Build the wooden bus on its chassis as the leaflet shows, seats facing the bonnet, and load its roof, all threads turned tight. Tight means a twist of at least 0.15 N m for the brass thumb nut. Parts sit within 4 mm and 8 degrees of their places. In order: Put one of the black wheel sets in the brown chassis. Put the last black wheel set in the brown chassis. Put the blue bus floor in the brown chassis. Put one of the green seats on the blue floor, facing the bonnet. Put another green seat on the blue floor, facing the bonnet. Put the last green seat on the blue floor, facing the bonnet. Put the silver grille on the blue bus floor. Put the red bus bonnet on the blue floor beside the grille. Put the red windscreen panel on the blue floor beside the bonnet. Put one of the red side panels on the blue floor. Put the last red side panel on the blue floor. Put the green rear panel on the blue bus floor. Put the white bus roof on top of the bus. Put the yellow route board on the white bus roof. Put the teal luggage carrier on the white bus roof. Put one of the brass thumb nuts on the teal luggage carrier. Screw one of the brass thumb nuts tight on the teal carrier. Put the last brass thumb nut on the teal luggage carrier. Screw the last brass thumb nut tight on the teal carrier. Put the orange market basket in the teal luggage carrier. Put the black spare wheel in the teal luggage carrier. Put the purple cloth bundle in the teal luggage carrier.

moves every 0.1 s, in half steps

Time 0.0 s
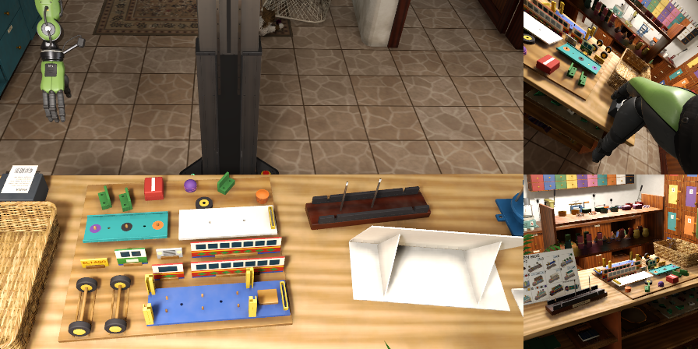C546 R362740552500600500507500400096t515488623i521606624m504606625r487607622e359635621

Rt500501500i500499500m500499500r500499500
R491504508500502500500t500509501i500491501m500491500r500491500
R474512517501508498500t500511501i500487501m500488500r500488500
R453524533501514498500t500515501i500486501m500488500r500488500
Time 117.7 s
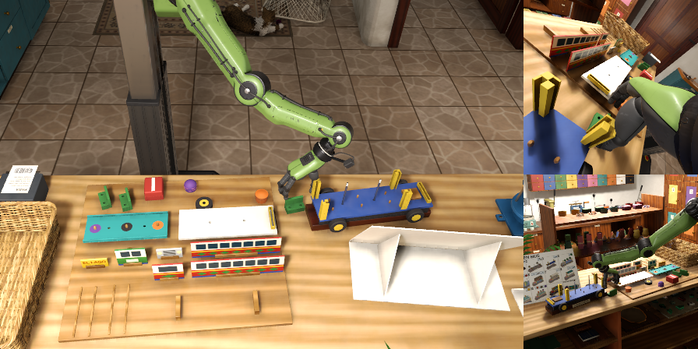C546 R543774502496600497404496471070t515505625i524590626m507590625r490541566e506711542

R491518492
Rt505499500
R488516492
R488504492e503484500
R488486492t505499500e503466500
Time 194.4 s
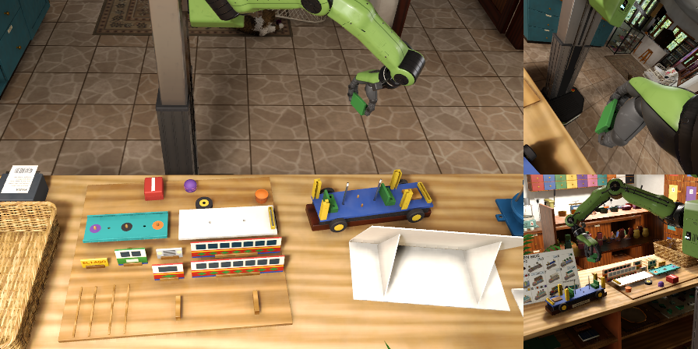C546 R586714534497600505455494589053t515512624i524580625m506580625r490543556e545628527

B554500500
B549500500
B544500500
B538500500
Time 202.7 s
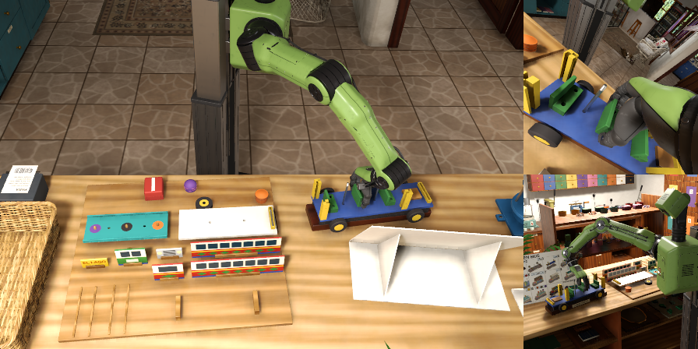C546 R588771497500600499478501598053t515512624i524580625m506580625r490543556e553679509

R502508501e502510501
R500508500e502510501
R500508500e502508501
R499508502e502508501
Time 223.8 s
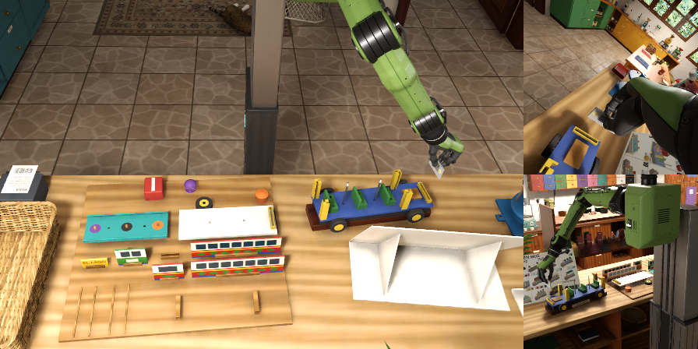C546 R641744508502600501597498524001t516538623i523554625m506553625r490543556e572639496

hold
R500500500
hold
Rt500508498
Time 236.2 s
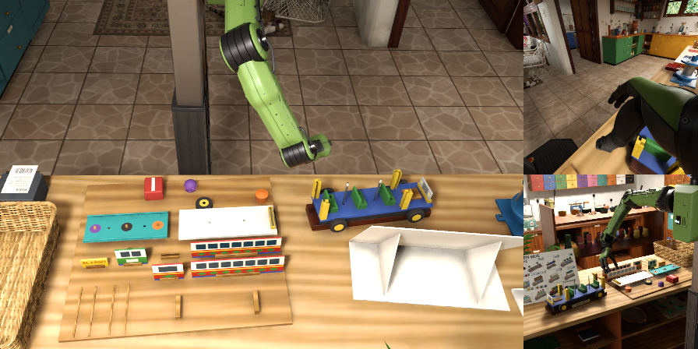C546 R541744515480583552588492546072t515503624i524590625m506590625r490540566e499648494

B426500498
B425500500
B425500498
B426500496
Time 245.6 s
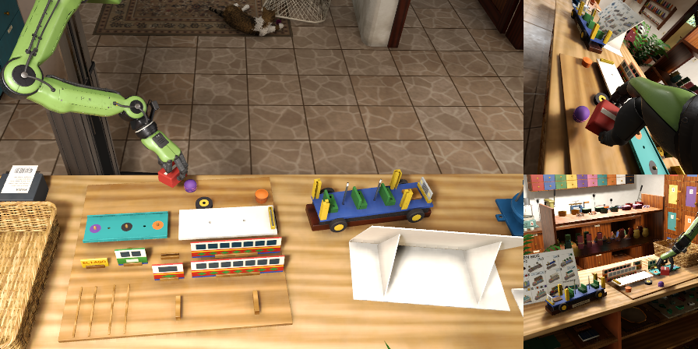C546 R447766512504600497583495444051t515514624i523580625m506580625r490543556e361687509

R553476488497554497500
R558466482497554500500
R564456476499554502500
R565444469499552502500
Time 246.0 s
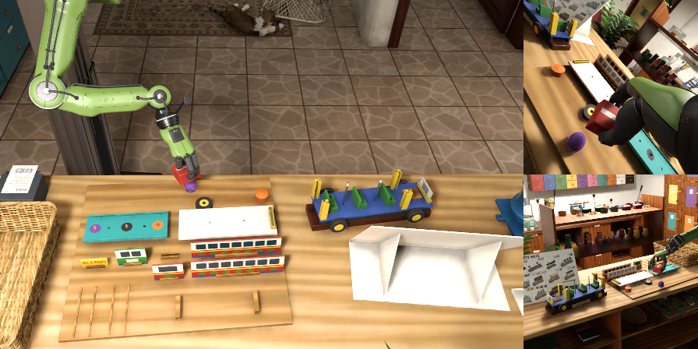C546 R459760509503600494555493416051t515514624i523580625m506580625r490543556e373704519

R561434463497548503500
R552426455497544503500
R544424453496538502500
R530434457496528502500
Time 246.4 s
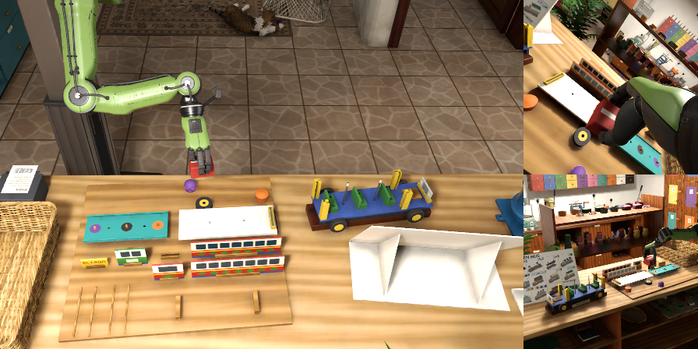C546 R472745500499600492520492402051t515514624i523580625m506580625r490543556e394707522

R518450468497518503500
R507474483
R500490494
R496498499498500499500
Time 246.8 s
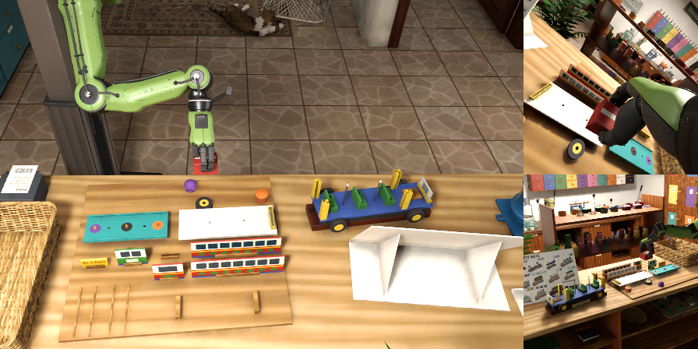C546 R475738496497600491512491401051t515514624i523580625m506580625r490543556e400705521

hold
hold
R502498501
B503500500
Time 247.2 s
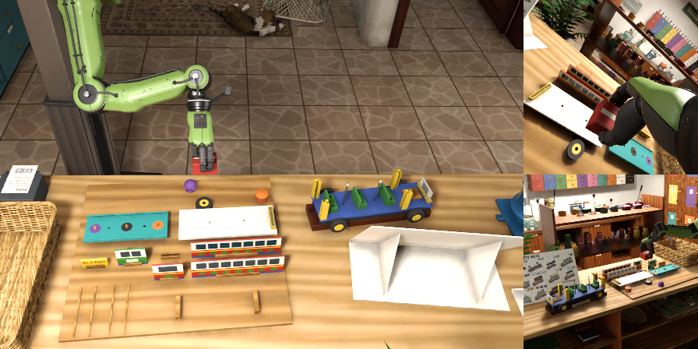C546 R475738496498600491512491401051t515514624i523580625m506580625r490543556e399705520

B510500500
B518500500
B526500501
B533500502
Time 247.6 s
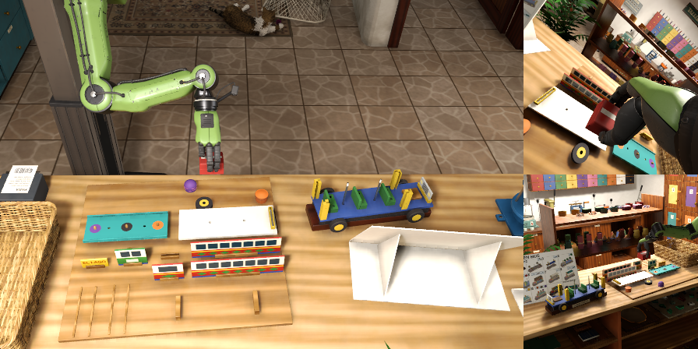C546 R479738496498600491512491401051t515514624i523580625m506580625r490543556e406705520

B540500503
B547500503
B553500503
B557500503
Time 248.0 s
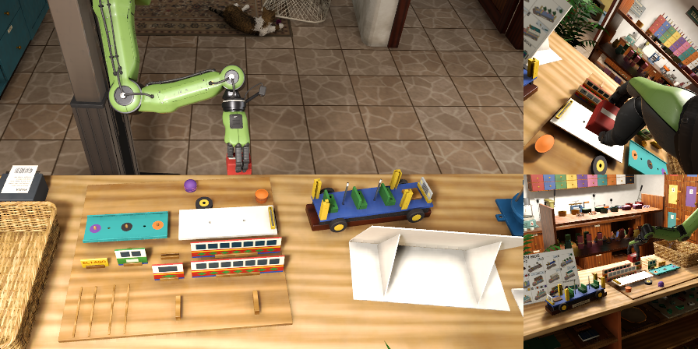C546 R501738497498600491513491401051t515514624i523580625m506580625r490543556e426705520

B562500504
B566500504
B569500504
B571500504
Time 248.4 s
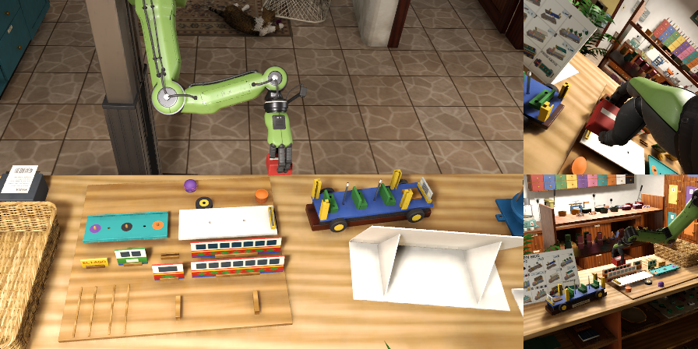C546 R526738498498600491514491401051t515514624i523580625m506580625r490543556e454705521

B573500504
B574501504
B574501504
B573500503
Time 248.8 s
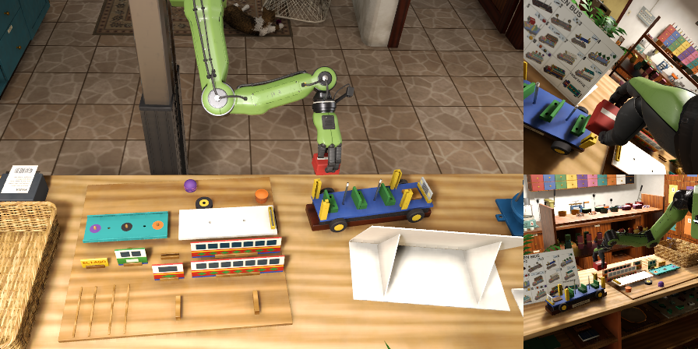C546 R563738500498600491515491402051t515514624i523580625m506580625r490543556e487705522

B571500502
B568500504
B565500504
B561500503
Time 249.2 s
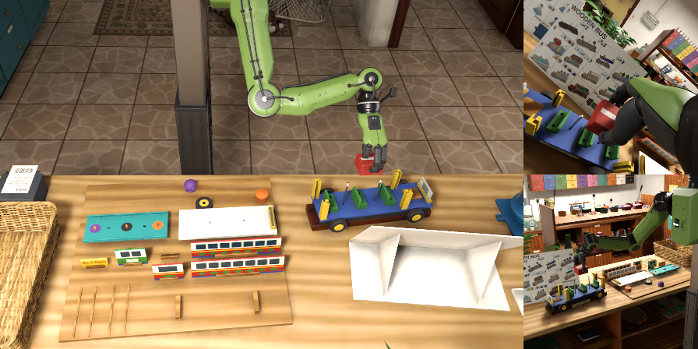C546 R594738501498600491516491402051t515514624i523580625m506580625r490543556e517705522

B557500503
B551500503
B545500503
B538500502
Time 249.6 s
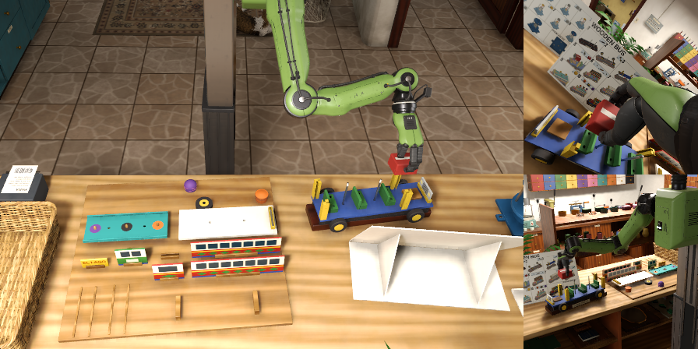C546 R615738503498600490517491402051t515514624i523580625m506580625r490543556e540705523

B531500502
B524500501
B517500501
B509500500
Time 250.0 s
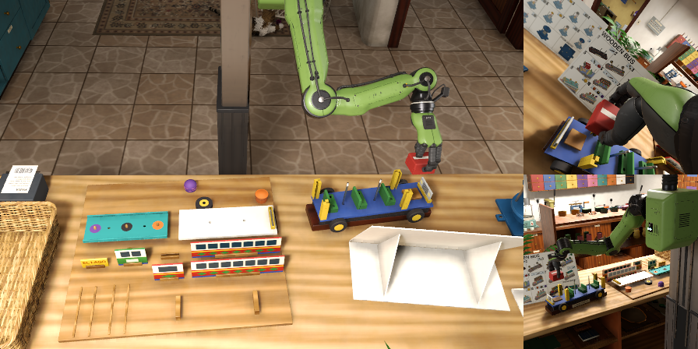C546 R628738504498600490517491402051t515514624i523580625m506580625r490543556e551705524

hold
hold
hold
hold
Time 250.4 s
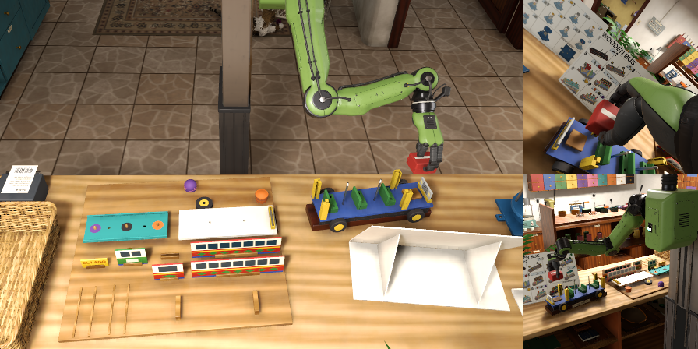C546 R628738504498600490517491402051t515514624i523580625m506580625r490543556e552705524

hold
R504516501503500500500
R506534500504498498500t502518498i500491500
R507556501507496498500
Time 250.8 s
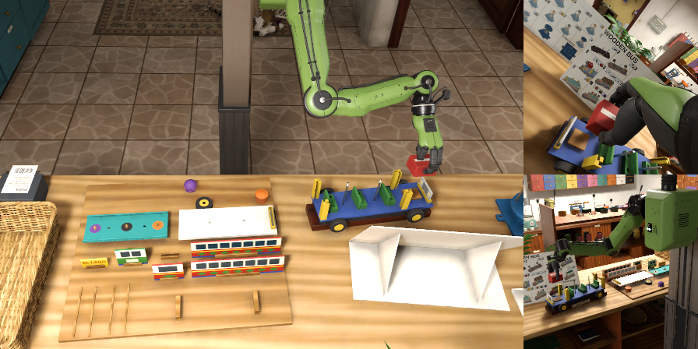C546 R629741504499600492518492402051t515514624i524580625m506580625r490543556e552706525

R509572502510496498500
R509582505510496498500
R506580508510496498500
R502564507507498498500
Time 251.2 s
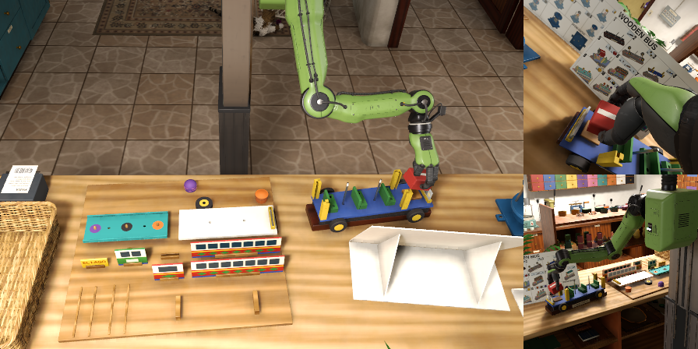C546 R631758505500600499520499402051t516514624i524580626m506580625r490543556e551710530

R498548506507498498500
R499524504
hold
hold
hold
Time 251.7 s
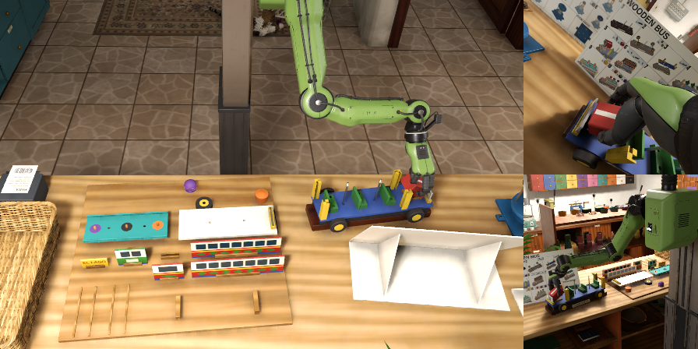C546 R631764506500600502521502402051t516514625i524580626m506580625r490543556e550712532

hold
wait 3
R500498500500502497500
R500500497500502494500
R500502494499502492500
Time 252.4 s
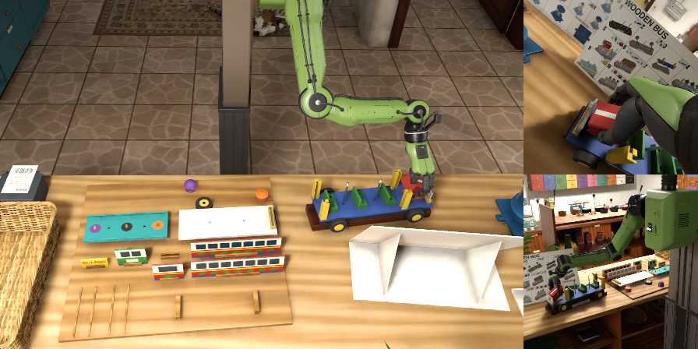C546 R631764505502600502520501402051t516514625i524580626m506580625r490543556e550712531

R500502494499500489500
R500502494499502486500
R498502493499502486500
R500500494499500486500
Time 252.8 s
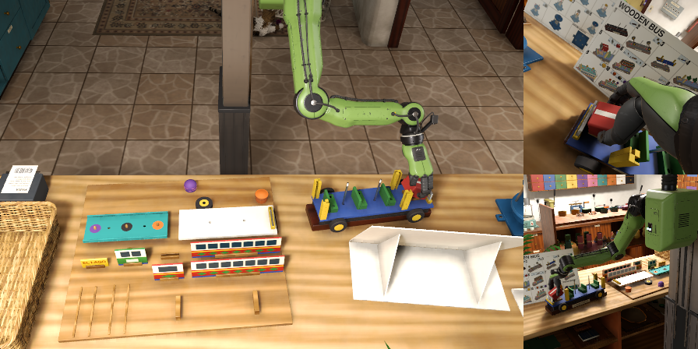C546 R631764504512599501519499402051t517514625i524580626m506580625r490543556e546711530

R498500496499500486500t499518497m499492499
R498500496501500487500
R498502496501500487500
R498502496502500486500
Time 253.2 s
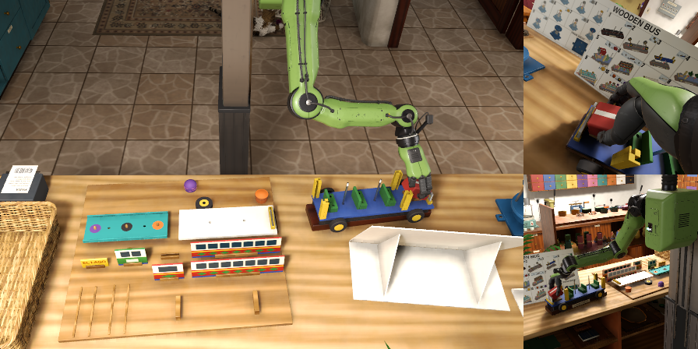C546 R631764503521598501519497402051t517513625i524580626m505579625r490543556e542710528

R498502496502500486500
R500500497502500486500
R498500499503500487500
R497500500503500487500t497519497i500492499m501494499
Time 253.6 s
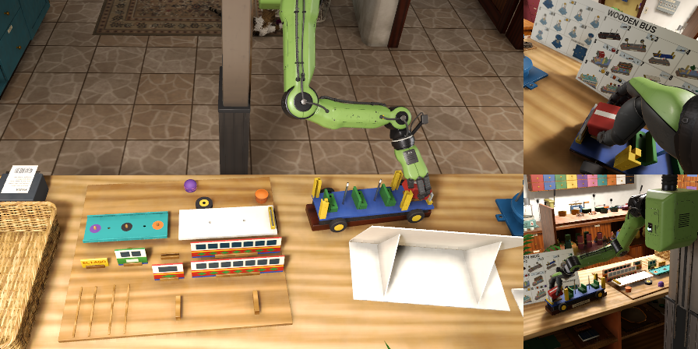C546 R631764503531595503518497402051t517513625i524579626m505579625r490543556e538708526

R499502502503498487500
R497500503503498487500
R496500505505498488500
R498498506506498487500t502518497m500491499
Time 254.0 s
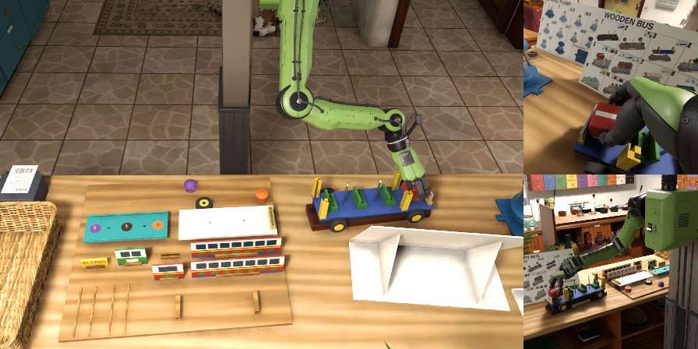C546 R631764503539592506519498402051t513514624i524579626m506580625r490543556e534707524

R498498509506498487500
R498496509506498487500
R495496509506498490500
R496498507505498491500
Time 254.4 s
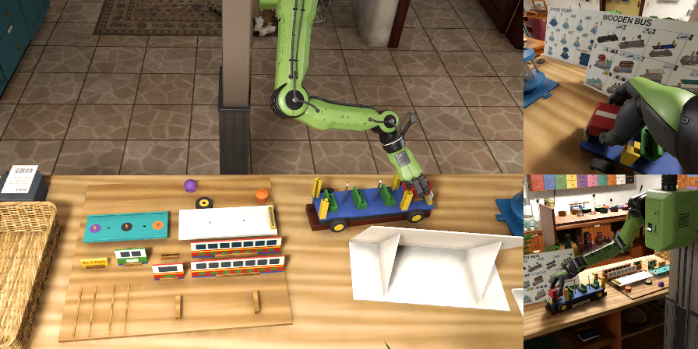C546 R631763505547588510520501402051t513514624i524580626m506581626r490543556e530705522

R498500506505500494500t503518498
R499500504503500497500
hold
hold
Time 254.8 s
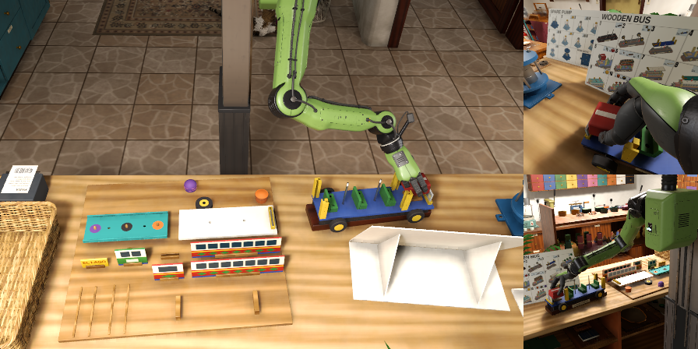C546 R630763506550586512520502402051t515514625i524580626m506580626r490543556e529704521

hold
R497502497499502504500
R495504496498504506500
hold
Rt503518497m499491498
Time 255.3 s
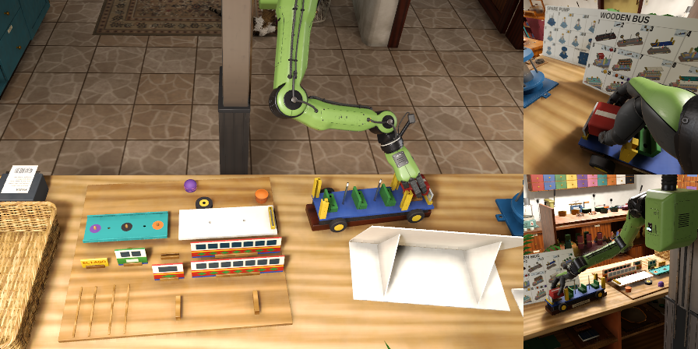C546 R630764505548587511519502402051t515514625i524580626m506580626r490543556e530705522

hold
hold
R502496501499502502500
R502492501
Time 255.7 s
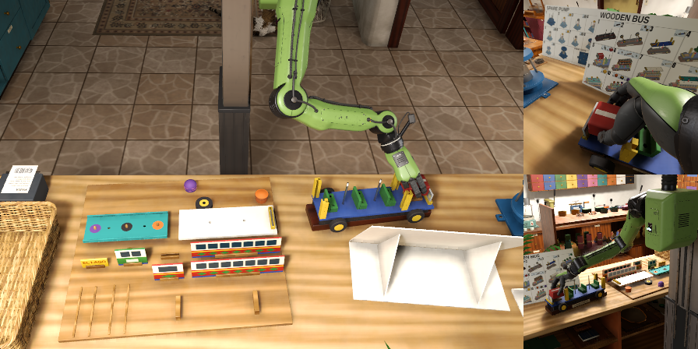C546 R630764505547587510518502402051t516514624i524580626m506580626r490543556e530705522

hold
hold
R500498500
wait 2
R502500501
hold
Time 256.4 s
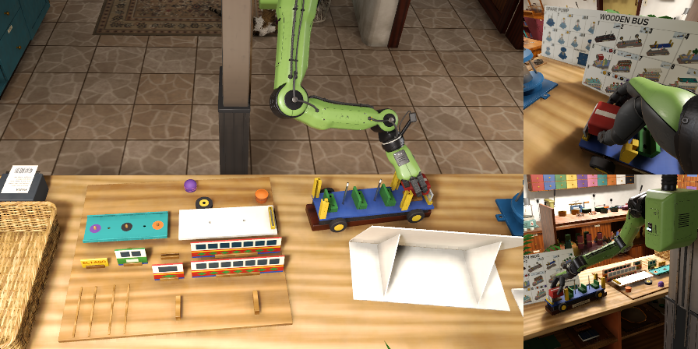C546 R630763505547588510518501402051t516514624i524580626m506580626r490543556e530705522

R500504500t500518497i499491499
R499504502
R499506502e500508500
R500506500e501510498
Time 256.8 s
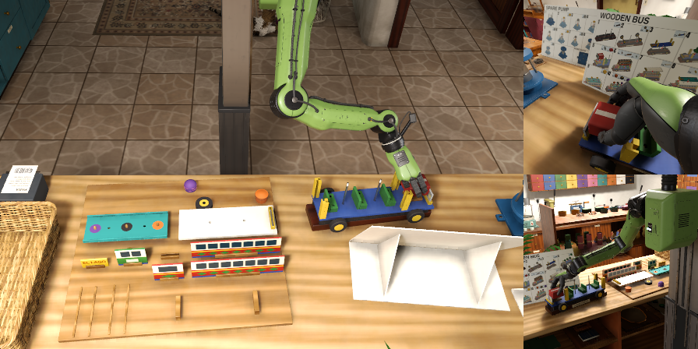C546 R630764505547588510518502402051t516514624i524580626m506580626r490543556e530705522

R500508500e501510498
R500506500e500510500
R499508502e500510500
R499508502e502512501
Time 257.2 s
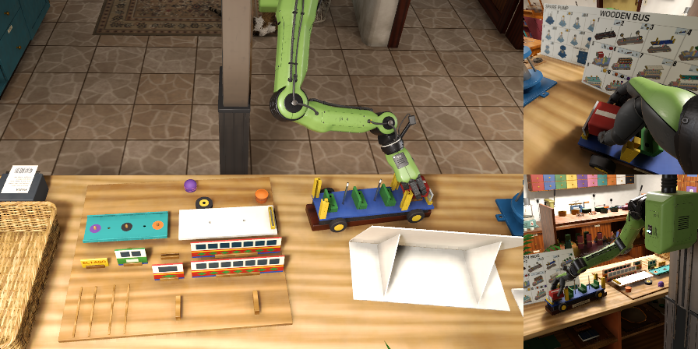C546 R630766505547588510518502402051t516514624i524580626m506580626r490543556e530707522

R500510500e502512501
R502510501e502512501
R500510500e502512501
R499510502e500510500
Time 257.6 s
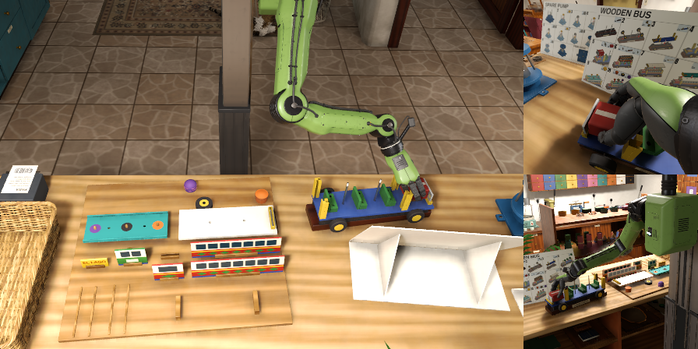C546 R630768505547588510518501402051t516514624i524580626m506580626r490543556e530710522

R497510500e500510500
R497510500e500510500
R500498500e500498500
hold
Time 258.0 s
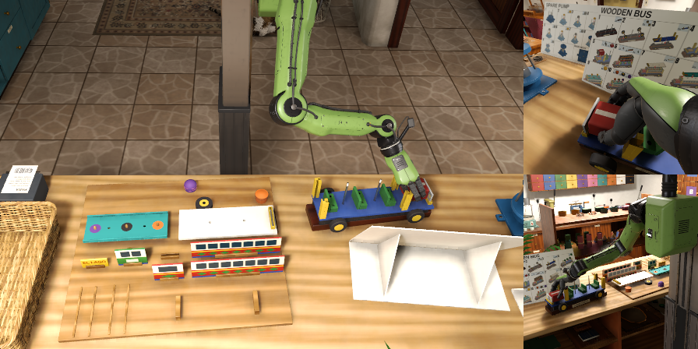C546 R630768506547588509518501402051t516514624i524580626m506580625r490543556e530711522

hold
hold
R499500502
R500500500500500500500
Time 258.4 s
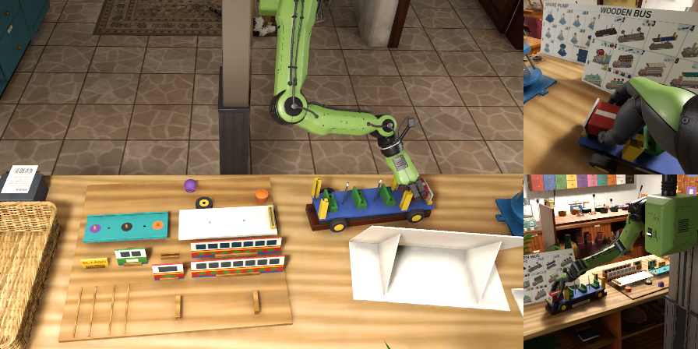C546 R630768505547588510518501402051t516514624i524580626m506580625r490543556e530710522

R500498500
R500492500e498492499
R500488500e500488500
R500490500
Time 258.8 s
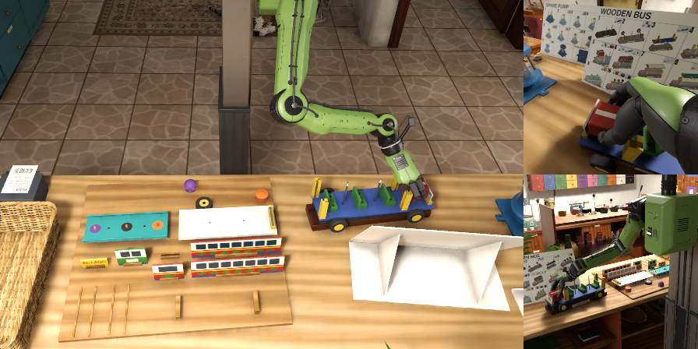C546 R630767505547588510518501402051t515514624i524580626m506580625r490543556e530709522

hold
hold
R497490500
R496484499498502499500
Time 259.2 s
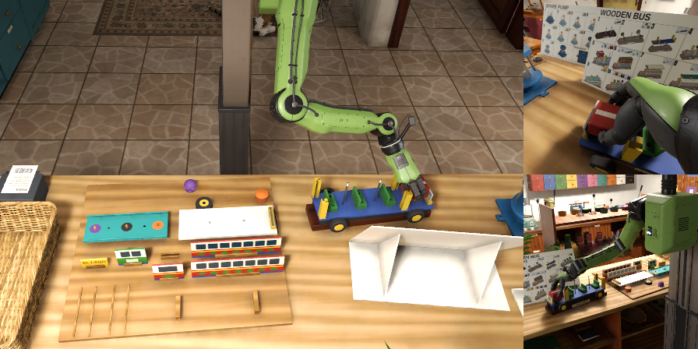C546 R630766505547588509518501402051t515514624i524580626m506580625r490543556e530708521

R496486499
hold
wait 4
R500500500
hold
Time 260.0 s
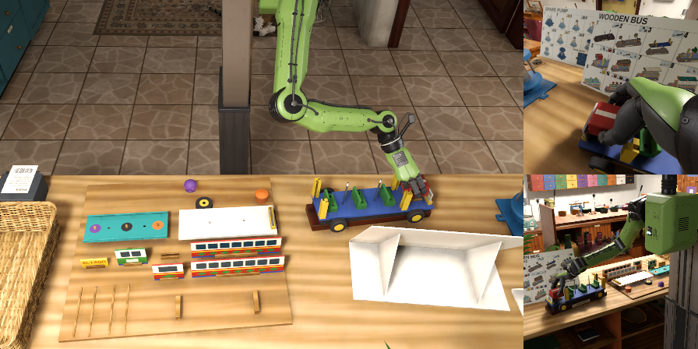C546 R630764505548587509517500401051t515514624i524580626m506580625r490543556e530707520

R500500500
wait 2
R499500502
hold
R500502500
R500504500
R500506500e500508500
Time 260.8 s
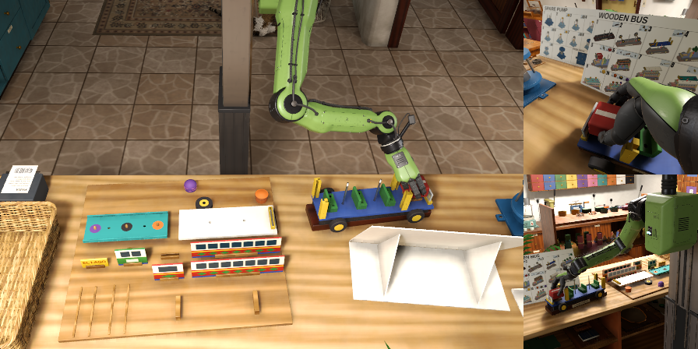C546 R630765505548587509517501401051t515514624i524580626m506580625r490543556e530707520

R500506500e500510500
R499508502e500510500
R500508503e502510501
R499508502e502510501
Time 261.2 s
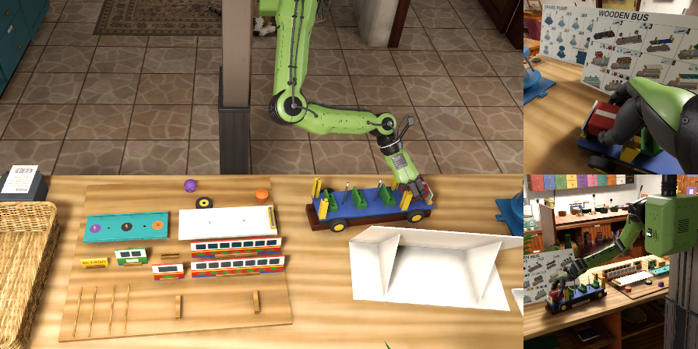C546 R630767505548587509517500401051t515514624i524580626m506580625r490543556e530709520

R500510500e502510501
R498510499e500510500
R497512500e499510502
R497512500e499510502
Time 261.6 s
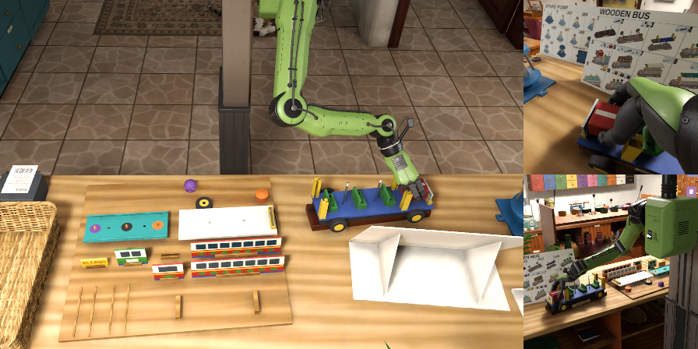C546 R630768505548588508517500402051t515514624i524580626m506580625r490543556e530711520

R497512500e499510502
R498498499500500500500e500496500
hold
hold
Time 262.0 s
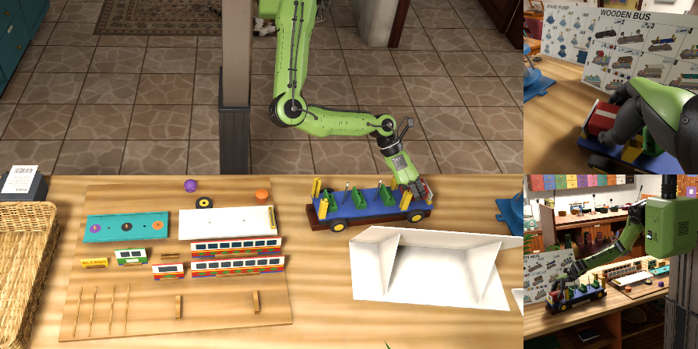C546 R630768505547588508518500402051t516514624i524580626m506580625r490543556e530711520

hold
R499500502
R499498502
R500492500e500492500
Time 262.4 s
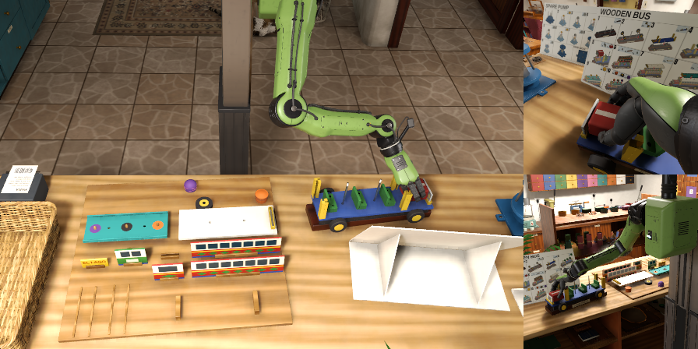C546 R630768505547588508518500402051t515514624i524580626m506580625r490543556e530711520

R500486500e500486500
hold
hold
hold
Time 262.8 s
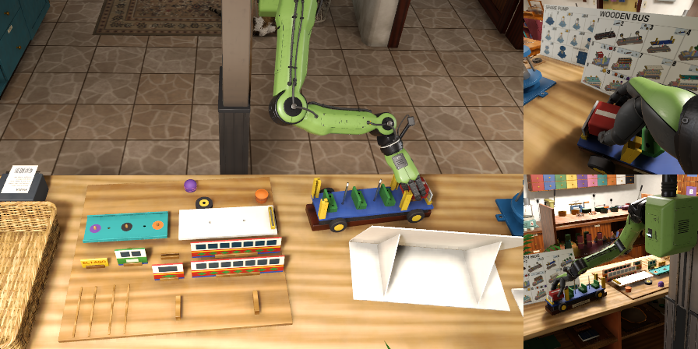C546 R630766505547588508518500402051t515514624i524580626m506580625r490543556e530709520

hold
R500494500501502498500
R497488500501502496500t500518497i498490498m501491498
hold
